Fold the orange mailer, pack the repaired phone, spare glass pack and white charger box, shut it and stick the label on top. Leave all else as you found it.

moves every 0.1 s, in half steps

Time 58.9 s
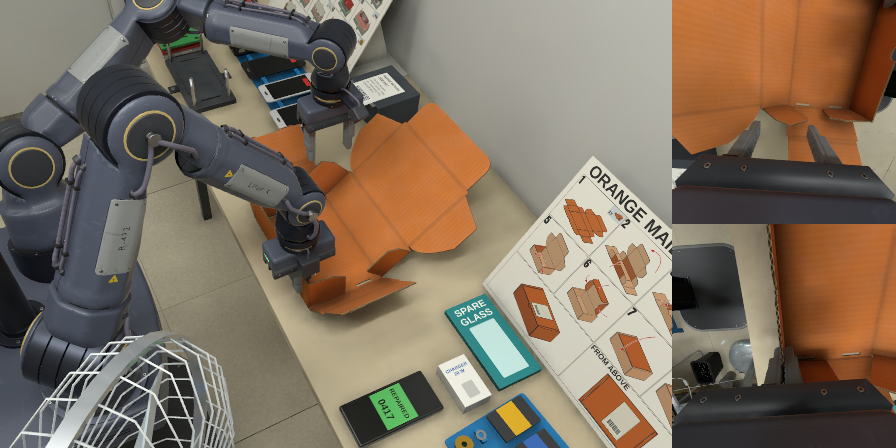C550 R491740415502600501588498547003e446622388 L503718478500600500411500454066e428659503

L497540499
L499550498
L497544499500498500500
L487524492
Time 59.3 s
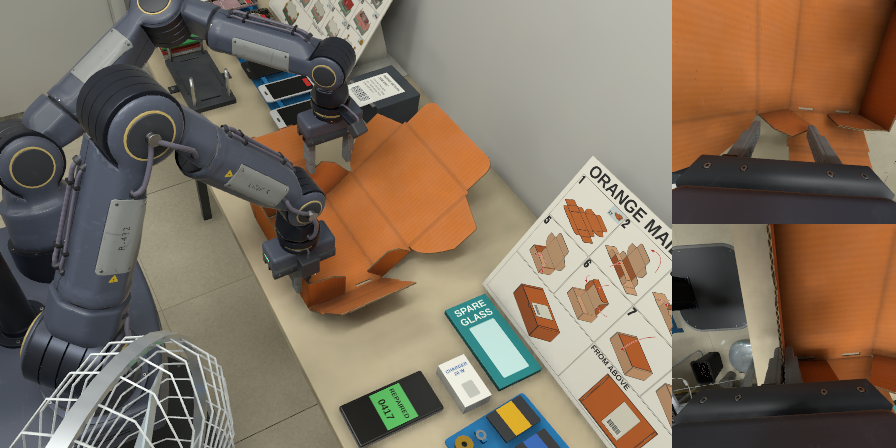C550 R491740415502600501588498547003e446622388 L503726478500600500411500454066e429663504

L476504487
L471492484e483494512
L471492483
L471492483
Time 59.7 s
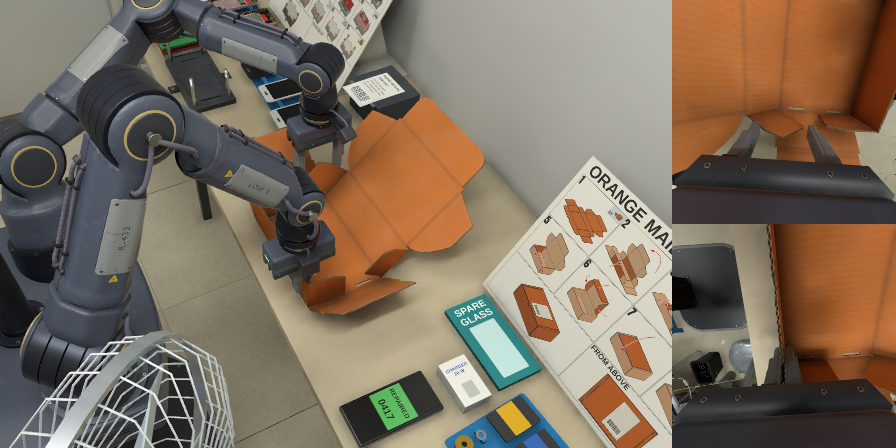C550 R491740415502600501588498547003e446622388 L497727475501600500412500453067e426661506

L471496483
L471498483
L470500481
L472504480
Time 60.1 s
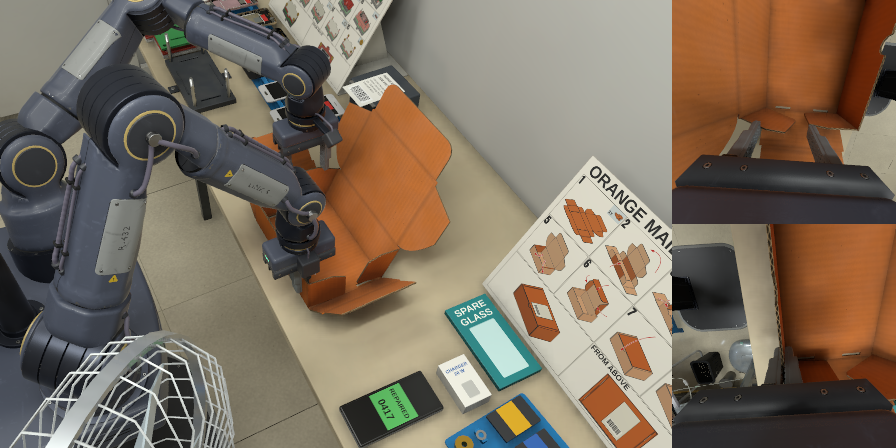C550 R491740415502600501588498547003e446622388 L491727472501600500412501453066e422658507

L474506479
L475508481
L475508483
L481510488
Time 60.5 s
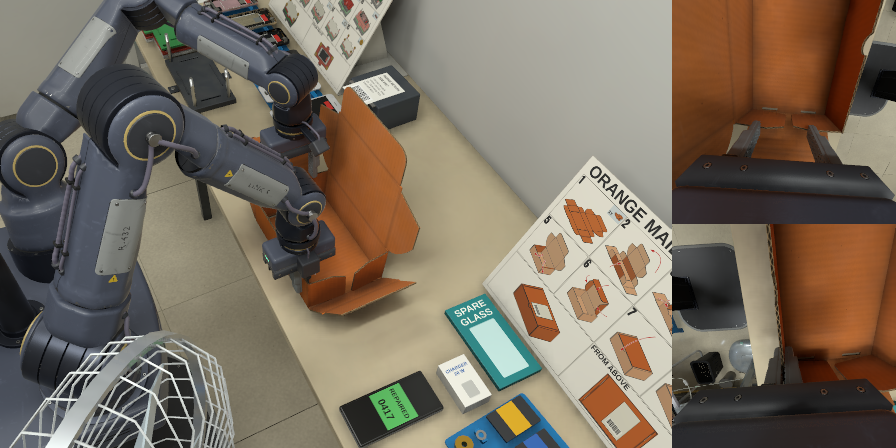C550 R491740415502600501588498547003e446622388 L487728469500600500412500453066e420656508

L490510491
hold
L497508497
hold
hold
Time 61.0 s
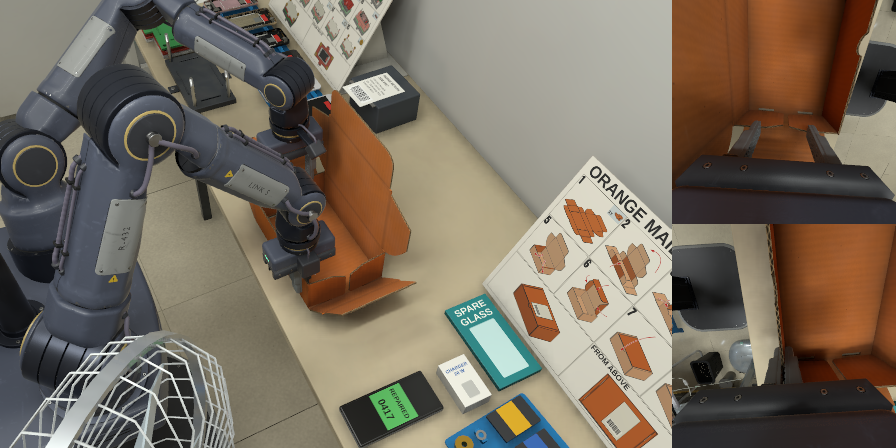C550 R491740415502600501588498547003e447622388 L485729468500600500412500453065e419656508

R500504500500502500521
hold
hold
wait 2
R497498499
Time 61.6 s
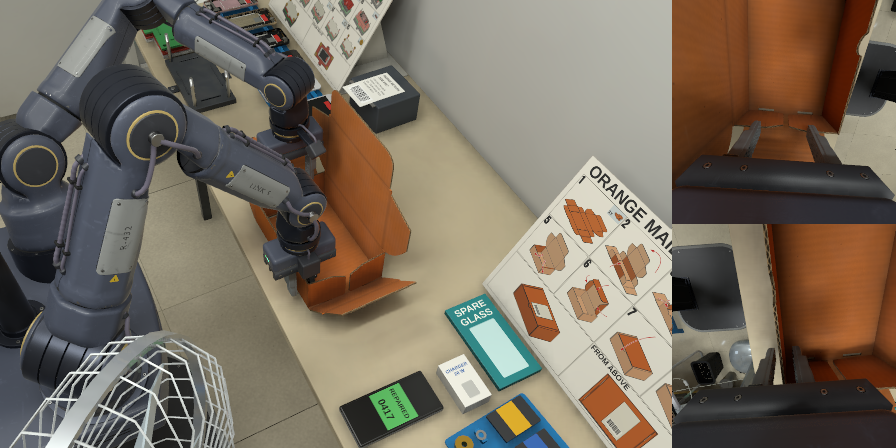C550 R491740415502600501589498546023e447622388 L485729468500600500412500453065e419656508

hold
hold
R499480498
R499446498500498500500
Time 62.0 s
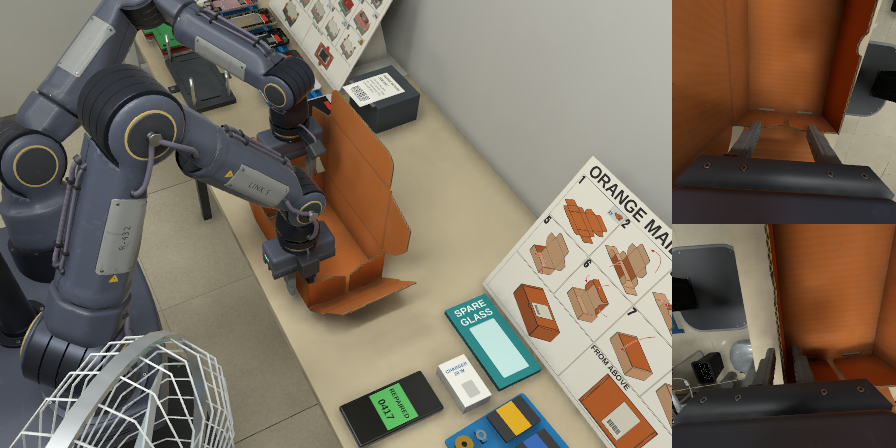C550 R491739415501600501589498546024e446621387 L485729468500600500412500453066e419656508

R502424493503504501500
R507422483506514504500e477478451
R517430469508528512500
R525438455512542517500
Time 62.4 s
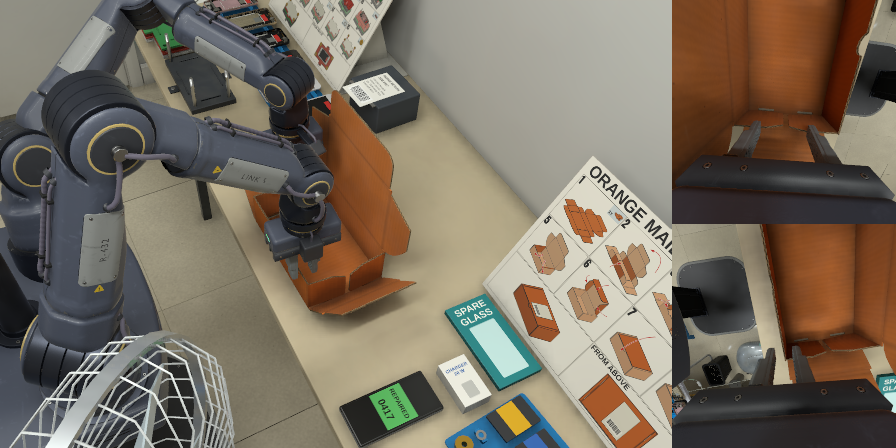C550 R493723412498600504593500537024e441617377 L485729467500600500412500453066e419656508

R530442445515552520524
R532444445517554519500
R535446448517556519500
R536456450516556522500e516502473
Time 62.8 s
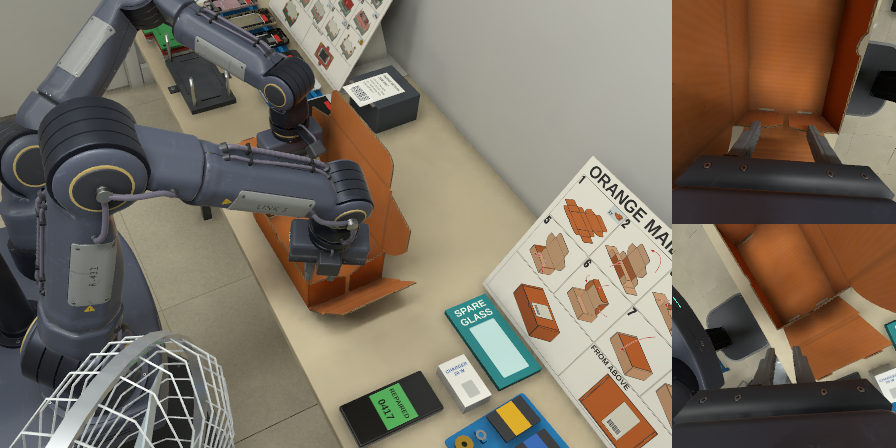C550 R499712402489598518599511503024e444615364 L485729467500600500412500453066e419656508

R540478457513552525500e532510502
R548502462510550530500e557522525
R554522467509550533500e578536537
R555532470508550535500
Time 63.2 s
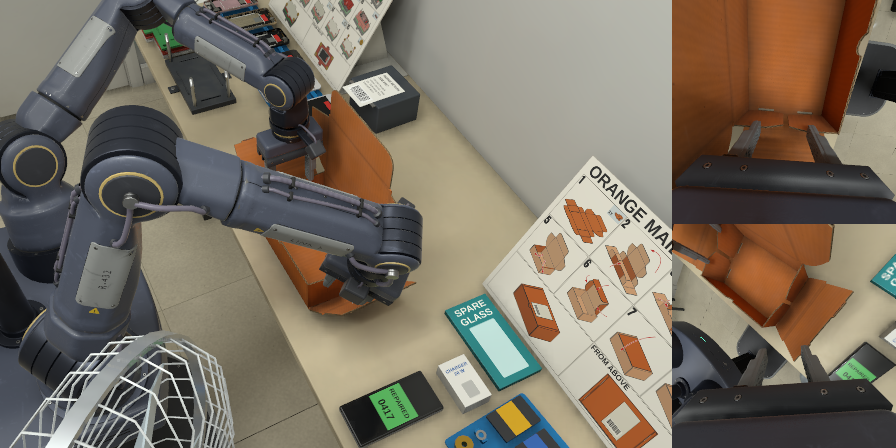C550 R511710392478591534587535464048e454620367 L485729467500600500412500453066e419656508

R555536470508550535500
R556538472507550533500
R555538475507550533500
R554536477507548533500
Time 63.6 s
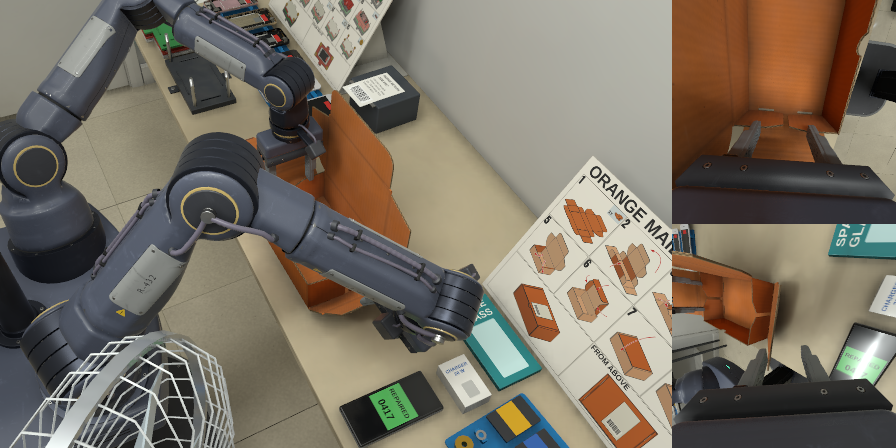C550 R522717387471583547560554441048e473632370 L485729467500600500412500453066e419656508

R537538490505538528500
R510542511503520514500
R490544531e512518523
R480546539e505512528
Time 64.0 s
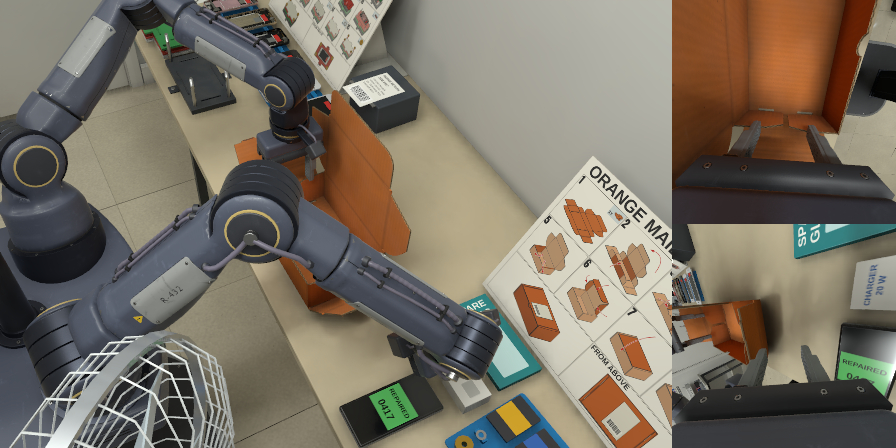C550 R527727388469576557536564432048e481640371 L485729467500600500412500453066e419656508

R481538532e503508522
R490516514
R495502504
hold
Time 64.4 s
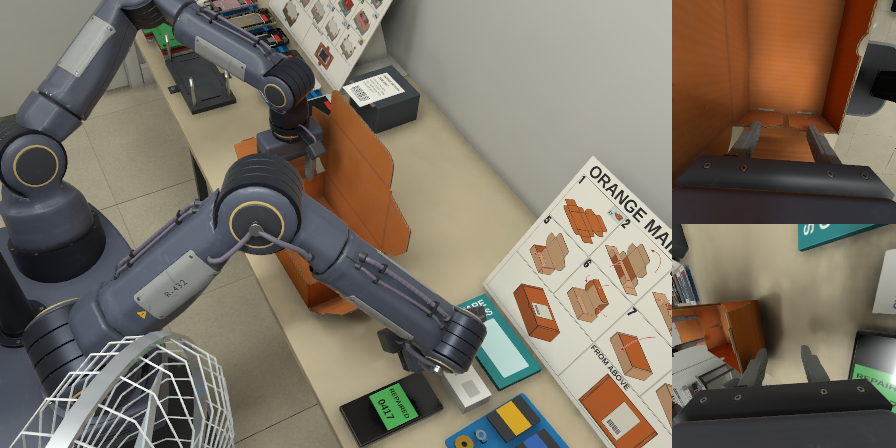C550 R525732392469577556536564432048e482640374 L485729467500600500412500453066e419656508

hold
R492484513499500498500
R483470529497500497500
R477464538492500496500
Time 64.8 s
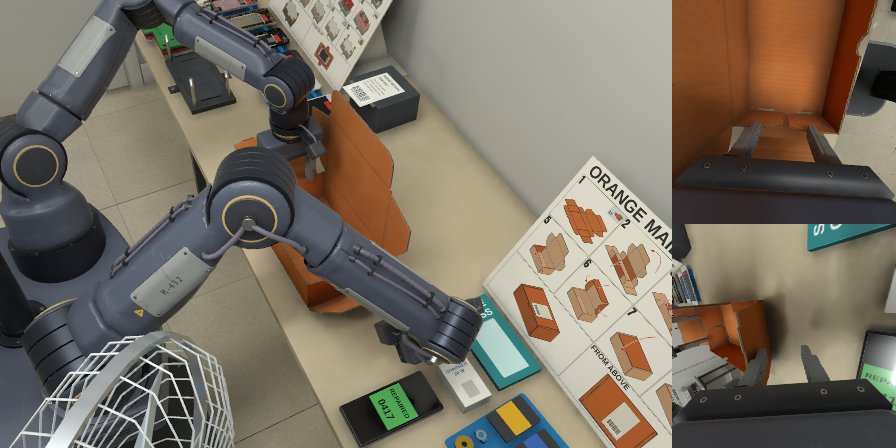C550 R524730394470577556537564432047e479638375 L485729467500600500412500453066e419656508

R477468538490500495500
R478472539489500493500
R476478542489500493500
R474484543490500495500e464484529
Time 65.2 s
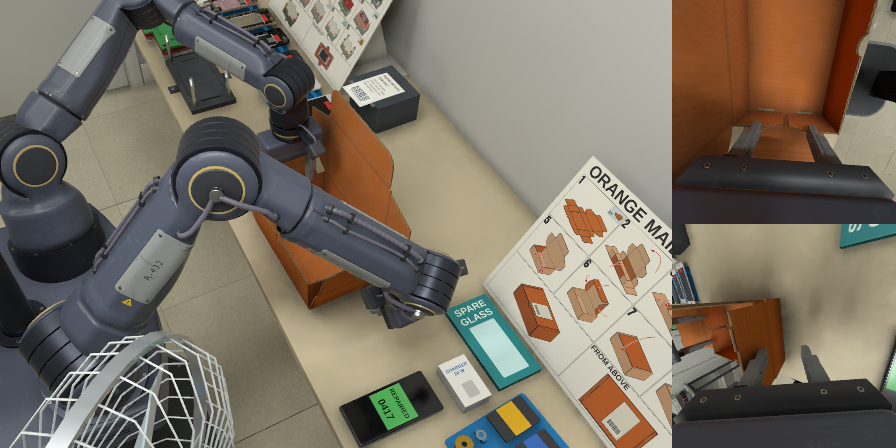C550 R519724404474583549539556427047e469631379 L485729467500600500412500453066e419656508

R475490545490500495500e465488533
R475498545490500495500
R475504545492500494500
R476512542490502489500
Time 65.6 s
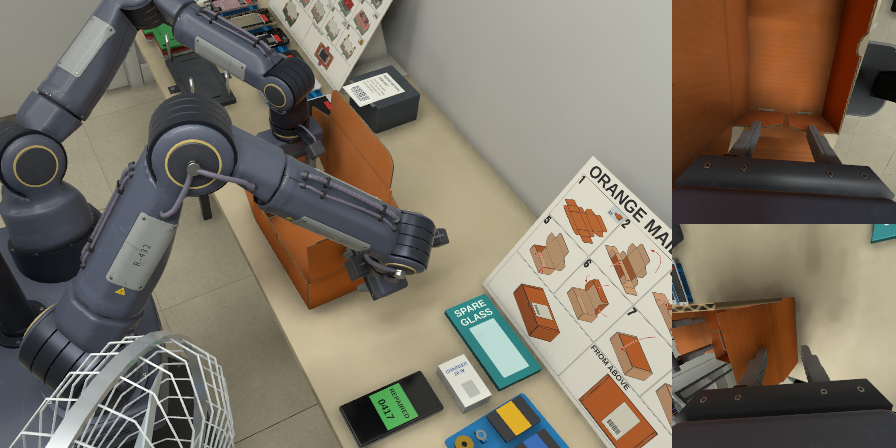C550 R514723413477587543541549423047e462628385 L485729467500600500412500453066e419656508

R483516537490504482500
R490516533490508476500
R496516525490510472500
R500516517491508467500
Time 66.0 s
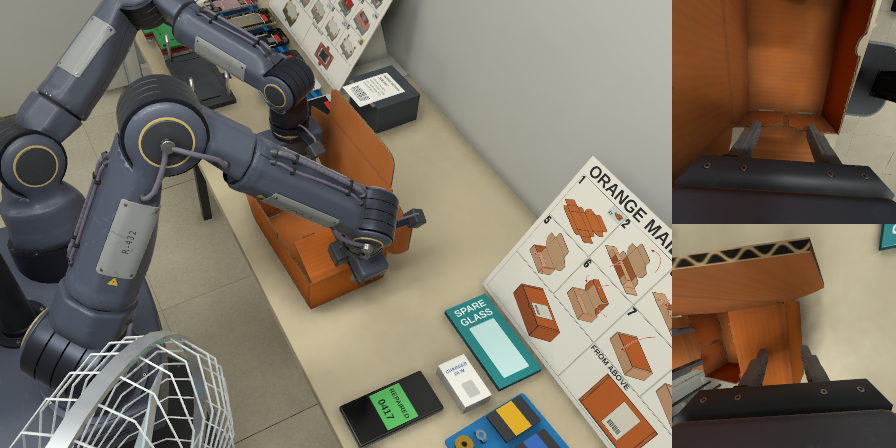C550 R512726419492592537544537418047e453625389 L485729467500600500412500453066e419656508

R504516511493508467500e458492521
R506522511493508467500
R506530513492506465500
R506534511489504462500
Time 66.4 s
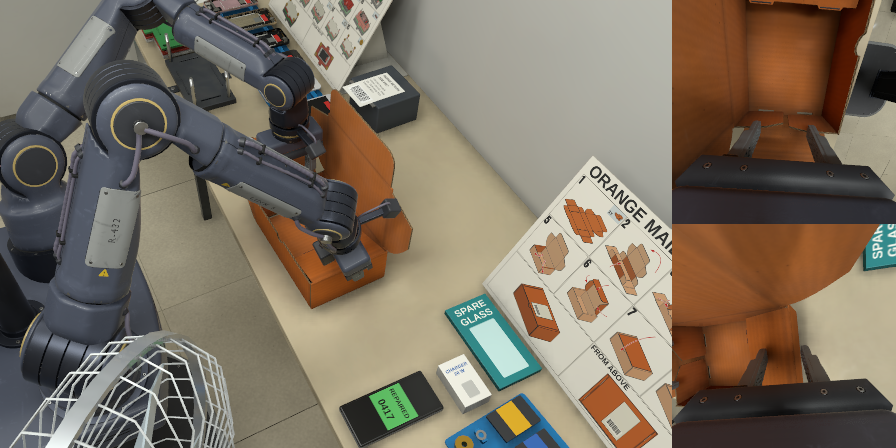C550 R513731423520593531547519414048e445624393 L485729467500600500412500453065e419656508

R507534508489504462500
R508532506494502464500
R509532501497502467500
R506520498499502477500
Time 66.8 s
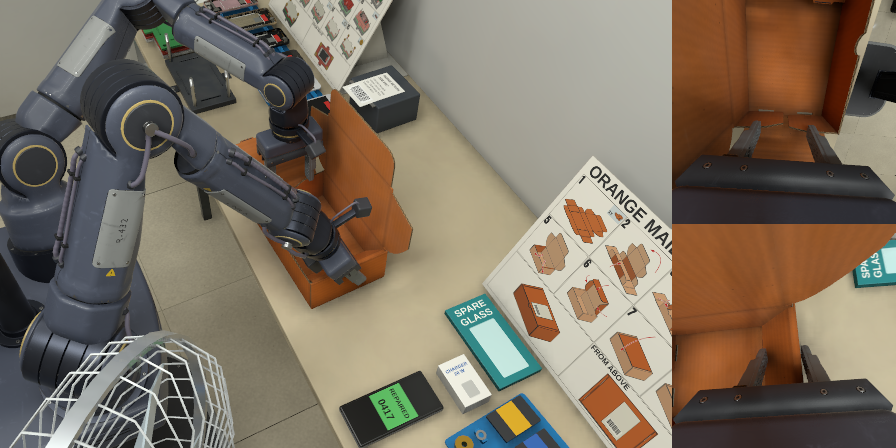C550 R514738424544586526548502412048e448624391 L485729467500600500412500453066e419656508

hold
hold
L492472503500496500500e491494503
L488436508497488499500
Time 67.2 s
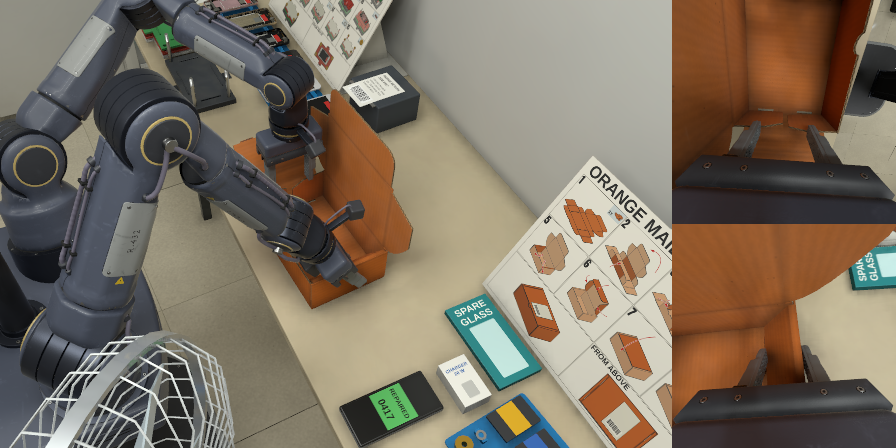C550 R515739424548584526547500412048e450623388 L485727468500600500412500452066e419655508

L480418522490470497500
R499498498 L473422533482452496500
L471436538477444495500
L471452538475442496482e422480520
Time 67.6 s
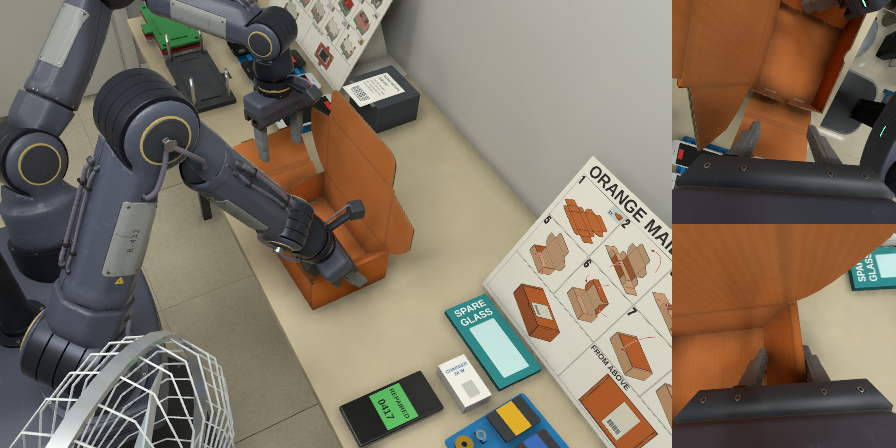C550 R515739424548584526547500412048e450623388 L480711474505599489431495428066e405647510

L471476540473442501500e432496523
L472500541470446506500
L474518541467448509500
L474528543468448511500
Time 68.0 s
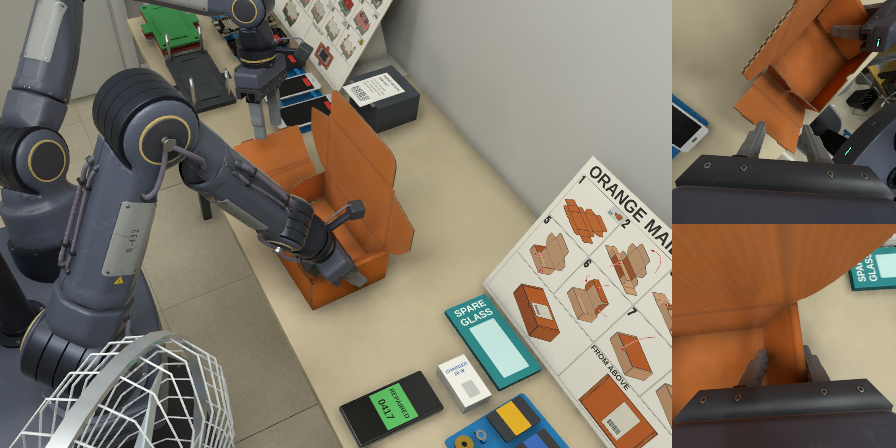C550 R515739424548584526547500412048e450623388 L474710483510595471466476409048e391647515

L476530542468448511500
L478528541467448509500
L478528539467446509500e453528523
L478530541468448511500
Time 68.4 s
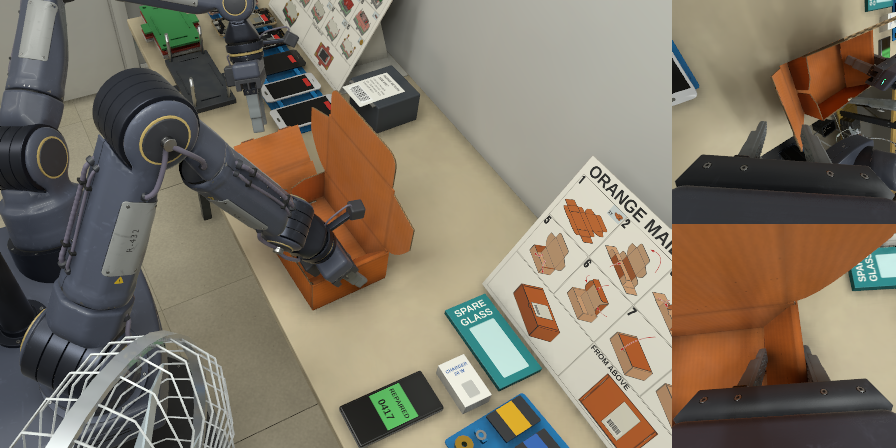C550 R515739424548584526547500412048e450623388 L469716492519587453506452413048e381652520

L480530541468448511500
L484530533469450509500
L495536510479466505500
L509542484491486503500
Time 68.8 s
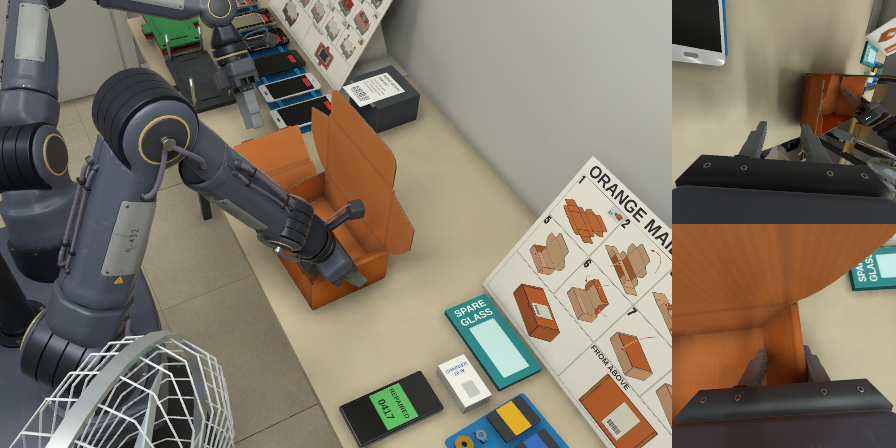C550 R515739424548584526547500412048e450623388 L466723499531577444536436432048e373657523

L519546464498496501500
L520544459
L512528473
hold
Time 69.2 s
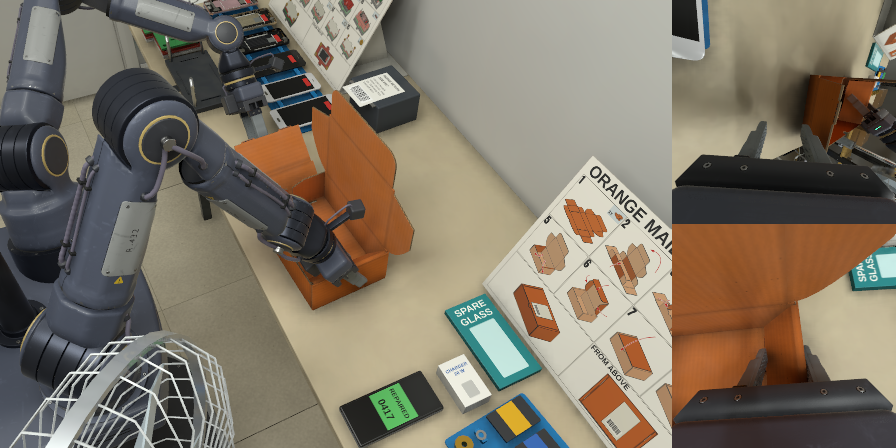C550 R515739424547584526547500412048e450623388 L470732493531576444537436433048e378661525

hold
L499498498
L501496496
L508486480503500501500e510498499
L517472464e518484492
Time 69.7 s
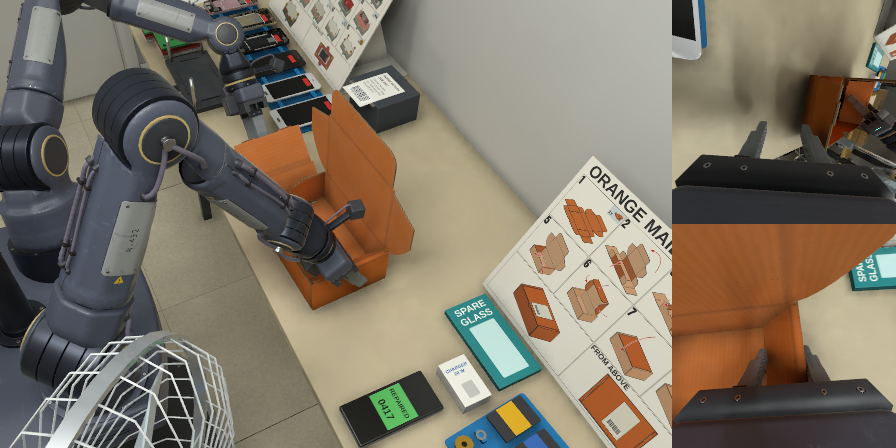C550 R515739424548584526547500412048e450623388 L471731491531577444538436433048e378660524

L522466459508498504500e526470483
L520468459510498505500e530462477
L521472457511500507500e535464478
L522476459511500507500
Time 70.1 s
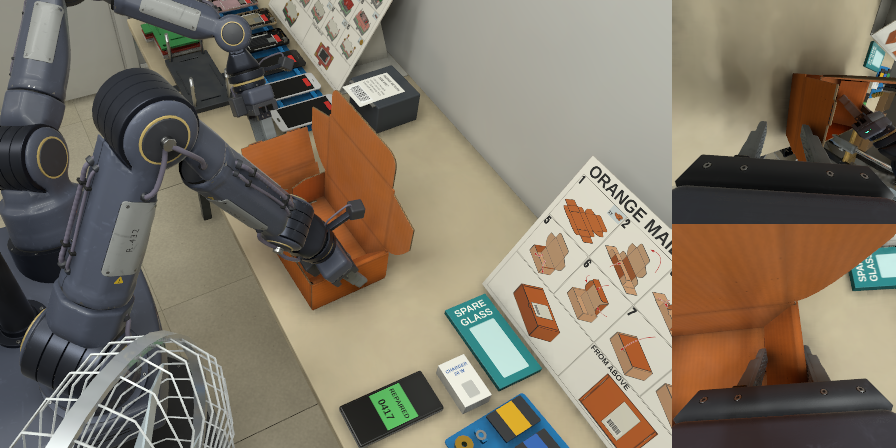C550 R515739424548584526547500412048e450623388 L475725483529581449540442429048e384653520

L525482455510500505500
L524488454510500505500
L525496451510500505500
L524502454510500505500
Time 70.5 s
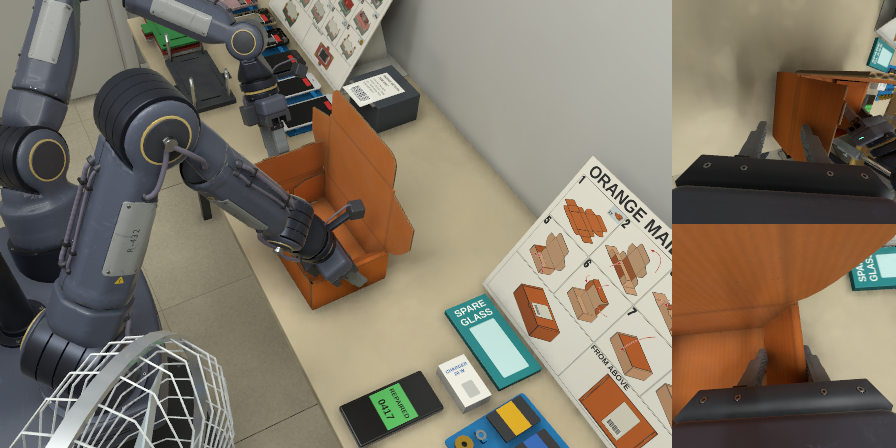C550 R515739424548584526547500412048e450623388 L481723473525586456543449425048e393648515

L524508458516498503500
L524514464521496499500
L520516472526494495500
L517516481529490492500
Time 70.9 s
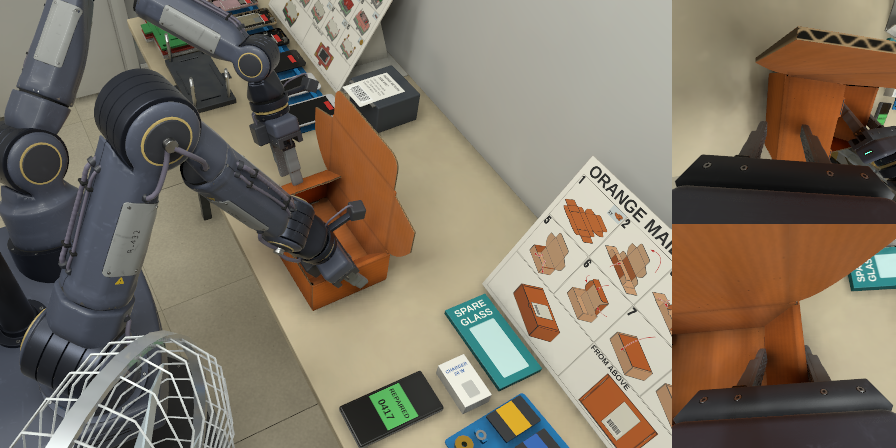C550 R515739424548584526547500412049e451623388 L486725466526592470545461420047e402642508

L515516488532490489500
L513516495532492489500e524470454
L512524498534492488500e530476452
L511532501536494488500e538478445
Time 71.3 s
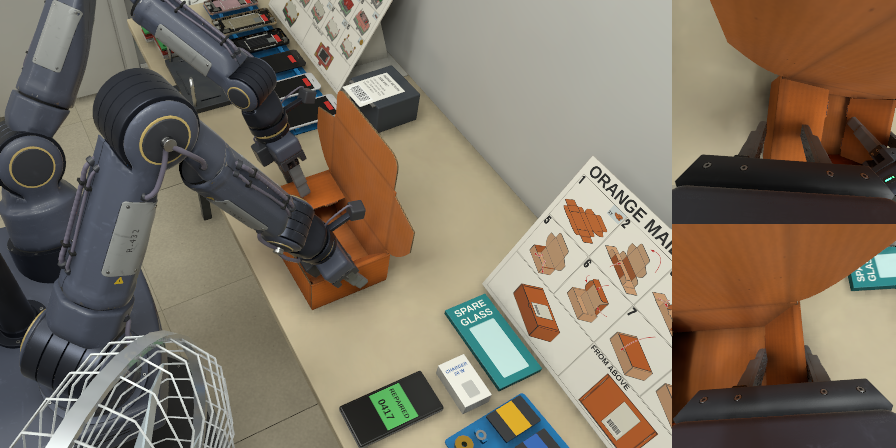C550 R515739424548584525547500412048e450623388 L489729465534594494548477415048e407635497

L510534499538496487500
L511532501538496489500
L510532503535496486500
L508532506530498483500
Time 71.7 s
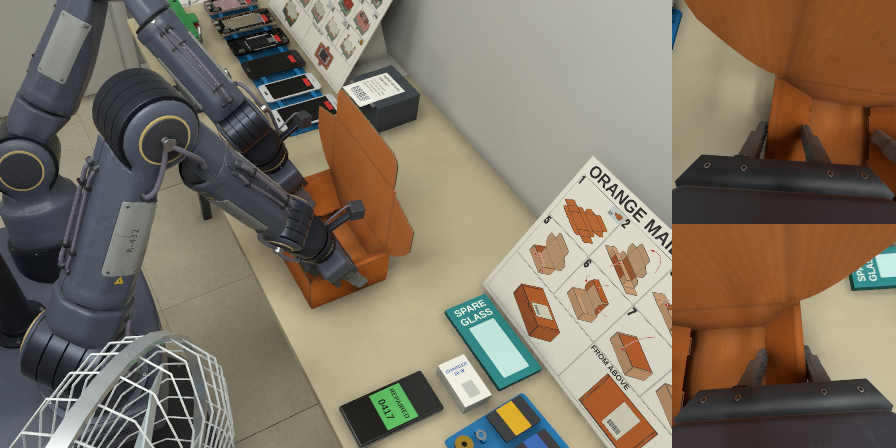C550 R515739424548584526547500412048e450623389 L492736465543588520549496413048e417632484

L505520502519498487500
hold
L498500501502500499500
L498500501500500500497
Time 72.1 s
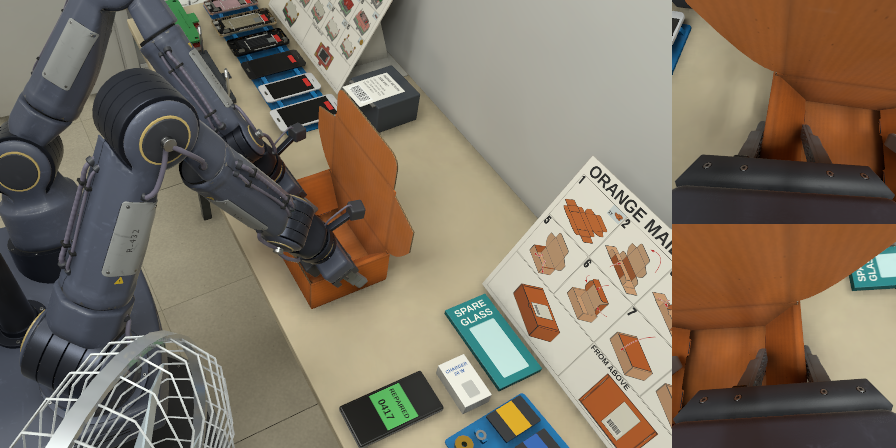C550 R515739424548584526547500412048e450623388 L492739465548584527549500413049e420632480

L498500501500500500496
R499500498499500498490
R502500495499500498490 L498498505
R506500492500502500490 L499498511501502502500
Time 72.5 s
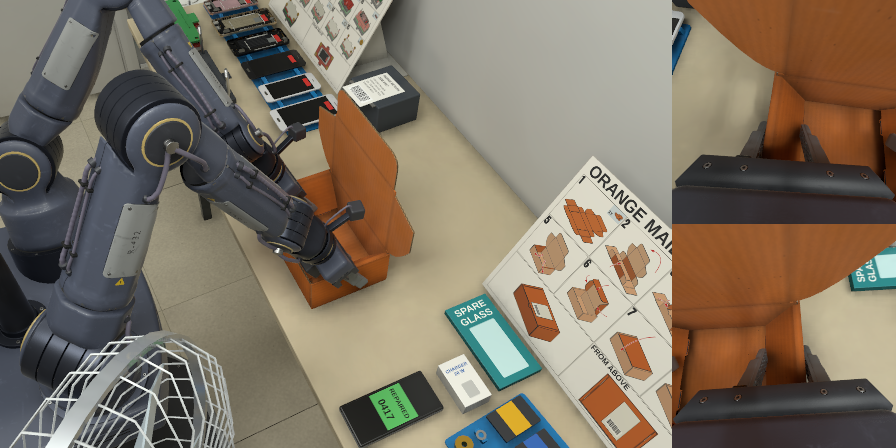C550 R515739424548584526547500412048e451623388 L492739466548584526549500413045e420632481

R509498490 L500498513501502502490
R509498489 L500500513502502499460
R509500489500502500490 L500498513502504499464
R509500489500502500461 L500498513
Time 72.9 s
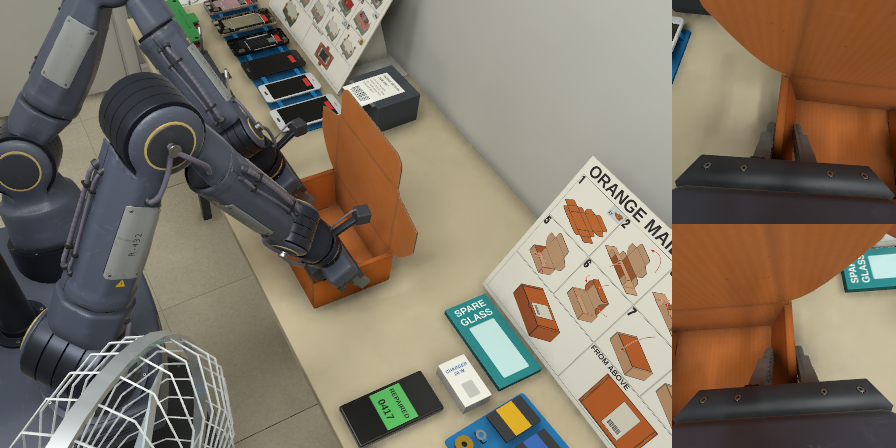C550 R517739422548584525546501411027e452624387 L493738468549584524546499411023e419632482

R508500491 L500502513503502501500
R509498489 L498502513503502501500
L496500512
R503498490 L497500510
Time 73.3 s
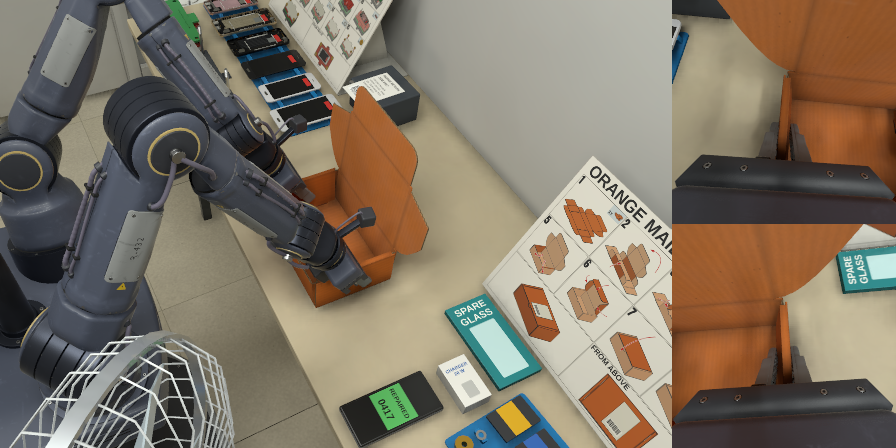C550 R519739421547584526546502411017e453624385 L493738470550584523545498410014e418632483

R502498493 L498498507
R501496496
R499496496497500497500 L498498501
R497496499 L498496501
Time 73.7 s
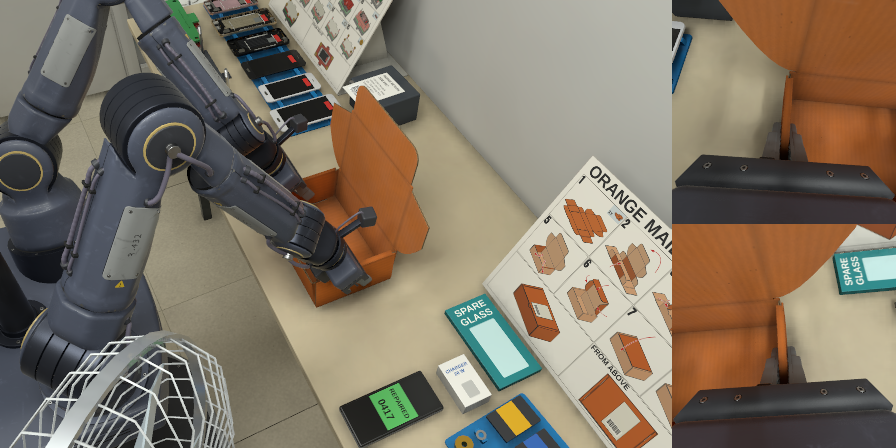C550 R519738420548584525545501411009e452624386 L493738470549584524545499411009e418632483

hold
hold
hold
R500508500 L500508500
R500518500 L501518502
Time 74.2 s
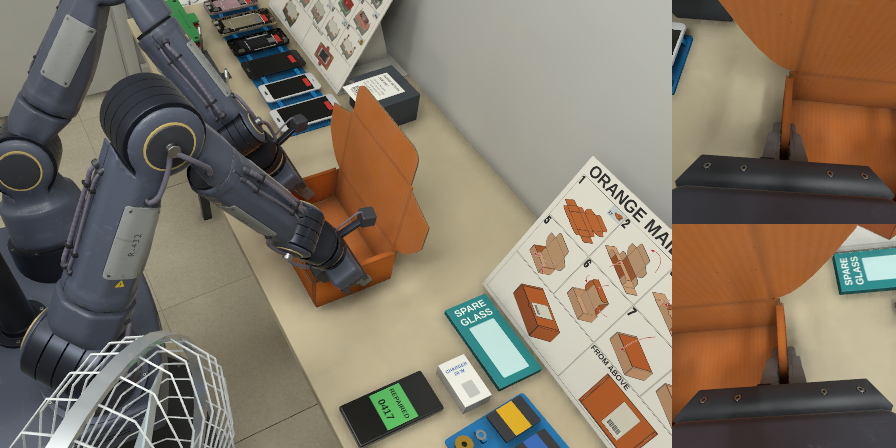C550 R519739421548584525545501411009e453624386 L493738470549584524545500411009e418632483

R500528500 L503526501
R503538501 L503538503
R503546501 L505548502
R503546503 L505550502
